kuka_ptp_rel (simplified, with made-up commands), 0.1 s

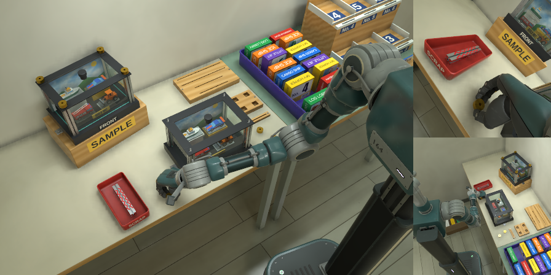R joints 10 12 -1 78 -19 -66 61, 531 -328 17, 1 1 -100, 57 -82 0, 18, tips 15 29 124, 24 62 126, 6 62 125, -10 40 60, -21 40 54. Torso joints 848. Base. Camera 639 327 1130, -22 -59 -78, -94 34 0

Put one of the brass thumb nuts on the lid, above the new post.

PTP_REL {A1 -0.17, A2 0.12, A3 0.21, A4 1.80, A5 0.37, A6 -1.47, A7 -0.77}
GRIP(3.5)
SET_ring({ring_x 0.1, ring_y 1.0, ring_z -1.4})
